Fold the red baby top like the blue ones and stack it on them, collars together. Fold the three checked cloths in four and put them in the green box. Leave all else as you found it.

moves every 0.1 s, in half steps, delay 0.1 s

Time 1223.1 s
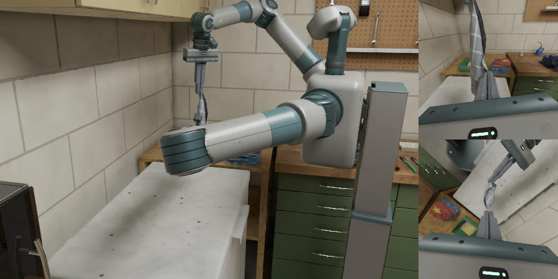C518 R491562595495599511408500461002e561483639 L500604577519525595598486484002e489563432

R516518514490520500500 L489492483480516513500
R519520515490520502500 L487492484478514514500
R521522519490520504500 L487492484474514514500
R521522519488520504500e519502531 L487492484474512514500
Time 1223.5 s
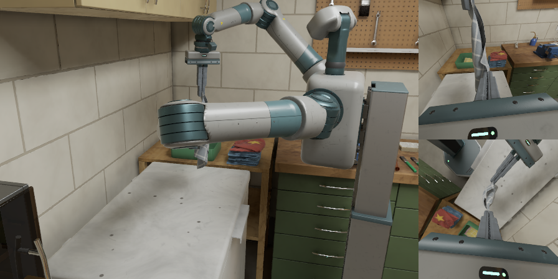C518 R493565597496600507404498473002e563484644 L498603574526536590597491476002e488548435

R523524521488522504500e519504533 L487490482474512516500
R523526521488522504500e519506533 L487490482474512516500
R521528519488522504500 L487492482474514516500e506420538
R519530519488520504500 L487492484472514515500e504434538
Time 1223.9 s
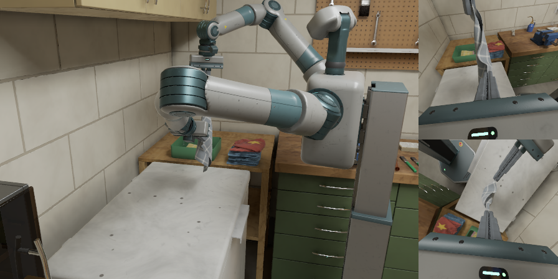C518 R496570600494600502401495485002e567484649 L495602571528551582595495470002e489531440

R519530519488520502500 L488492486472512515500e504442536
R521532517490520502500 L488492486472508515500e506440538
R521532517490520500500 L490492485472506515500e508442537
R521534517488520502500 L489492483472504515500e508446539
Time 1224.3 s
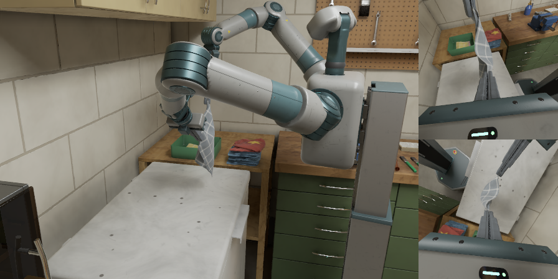C518 R499575603493600496400492497002e570486655 L492600568529565570593498464002e490520446

R521534517488520502500 L490492485472504515500e506450540
R519536517488522502500 L490494487472504515500e505454542
R519538515488522500500 L492494489472504515500e503460544
R516538514488520500500 L492494489472504515500e503466542
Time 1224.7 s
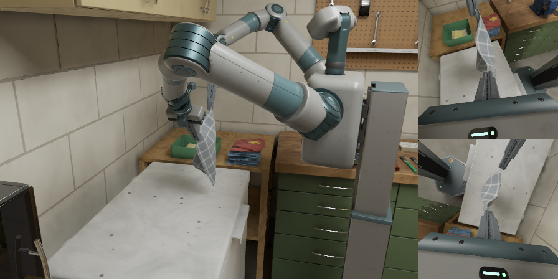C518 R502581606491599490401492510002e573488661 L490599566524577558593499462002e492511451

R516536512488520500500 L492494489472504515500e500472540
R516534510490518502500 L494494491474502512500e498478541
R514532510490518502500 L494496491476502512500e498482539
R513534508490518502500e503530532 L495496493478500514500e496486537
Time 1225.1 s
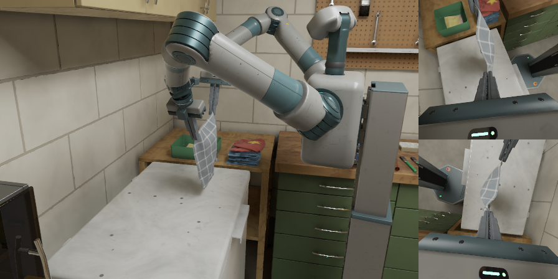C518 R504588608489598485403493522002e576490665 L488599564519588544592500460002e492505458

R513532508490518500500e500542540 L495498493478500514500e495488535
R513534506490518500500e500542540 L497498494478500514500e493490535
R511530506490516500500e502538536 L497498494478500514500e494490537
R509528505490514500500e501534530 L497496494480500511500
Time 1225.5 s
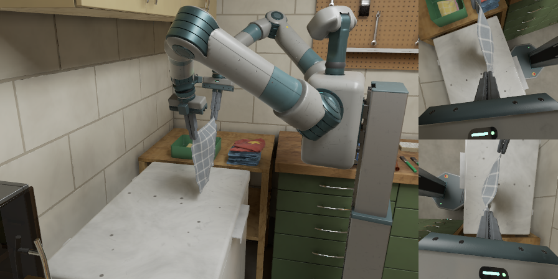C518 R506594609487597480406494532002e577496671 L487599563512594533592502460002e492502463

R507520503492512501500e500532528 L499496496485498508500e495494531
R506516501494508501500e497530523 L500498498489500508500
Re497522517 Le492506513
L502500498496500503500
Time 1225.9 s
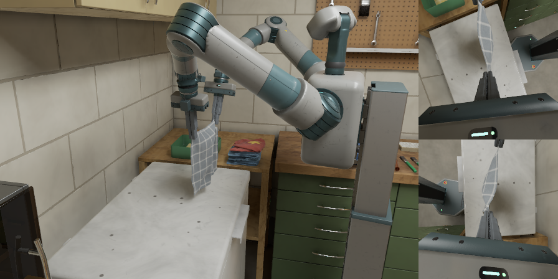C518 R507598610486596476408496540002e578500676 L486598562507597523592503460002e492500468

R502500500500502500500
hold
hold
hold
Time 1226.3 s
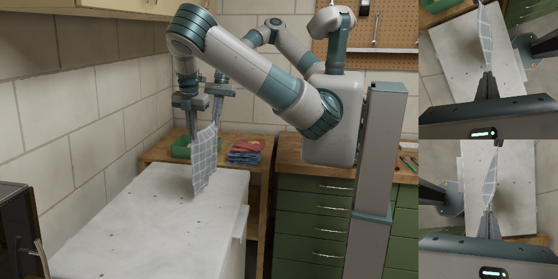C518 R507599610486596476409496541002e577502677 L486599562506598521592504460002e491501469

hold
hold
R502498498
hold
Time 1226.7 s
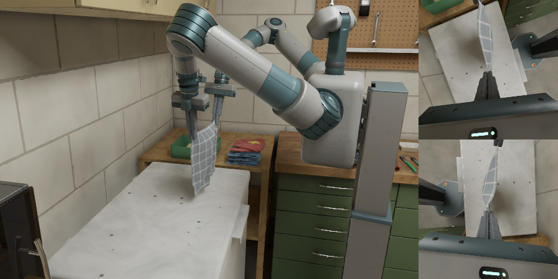C518 R507599610485596476409496541002e578501677 L486599562506598521592504460002e491501469

hold
hold
hold
hold
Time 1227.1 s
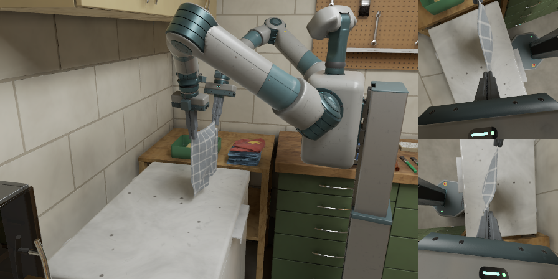C518 R507599610485596476409496541002e577501677 L486599562506597522592504460002e492501469

hold
hold
hold
hold
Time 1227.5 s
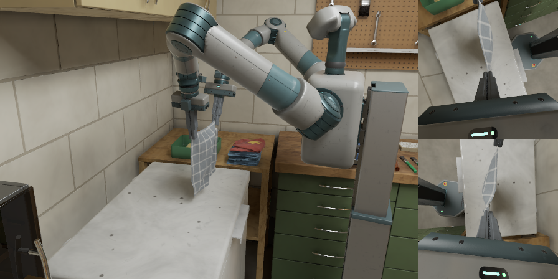C518 R507599610485596476409496541002e577501677 L486599562506598522592504460002e492501469

hold
hold
hold
hold
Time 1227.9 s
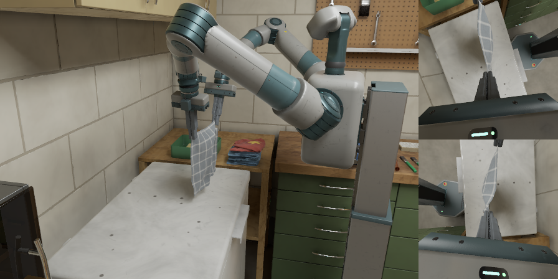C518 R507599610485596476409496541002e577501677 L486599562506597522592504460002e492501469

hold
hold
hold
hold
hold
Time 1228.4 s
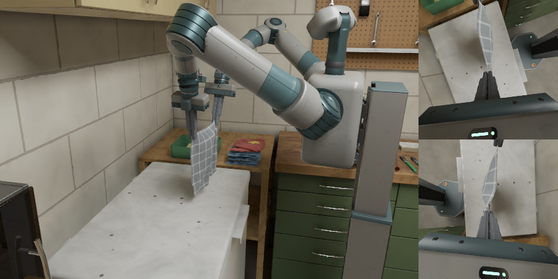C518 R507599610485596476409496541002e577501677 L486599562506597522592504460002e492501469

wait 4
R502506500 L502506498e492516499
R500516500 L500516498e483528497
R498530502 L495530497e475544494
R495538505 L489538498502502500500
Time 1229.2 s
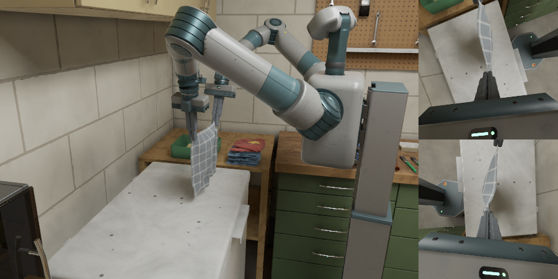C518 R507600610485596476409496541002e577502677 L486600562505597522592504460002e491502469

R487542510500500498500 L482544501e468554501
R480540513 L475542506500502498500e466558503
R468536515500498498500 L466536514499500496500e466556515
R458534519500498498500 L456534519
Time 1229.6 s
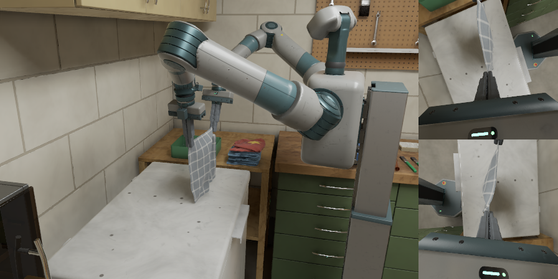C518 R504607611487596476409498541002e574506677 L483607562507597522591503459002e486510468

R451532522499500496500 L451532522499500496500
R449532522497500496500 L451534522
R453534522 L455534521498500498500
R456536519498500498500 L457534521498500498500
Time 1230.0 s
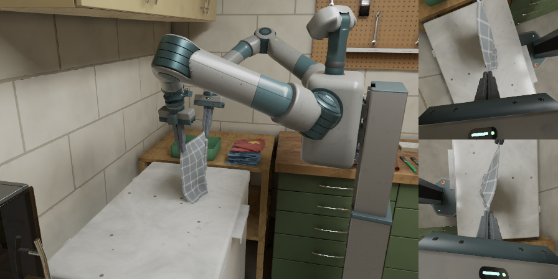C518 R496613615489596475408500540002e568512677 L474613566509597521591500459002e481518472

R460536518500500498500 L459536521498500498500
R460538518499500496500 L460538518500500498500
R460540516 L460540518499500496500
R460540516497500496500 L460540516
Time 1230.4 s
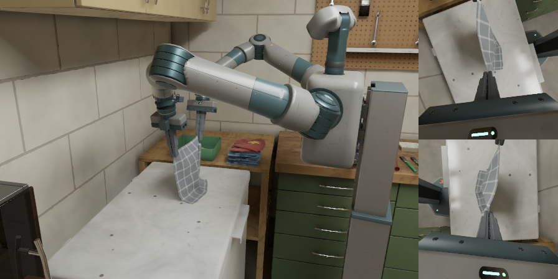C518 R489620618491596474408502540002e562520677 L467620570511597520591498459002e478524478

R460540516 L460540518499502496500
R460540518500500498500 L462542518
R460542518500500498500e465544483 L462542518e486538543
R462542518 L460540516498500500500
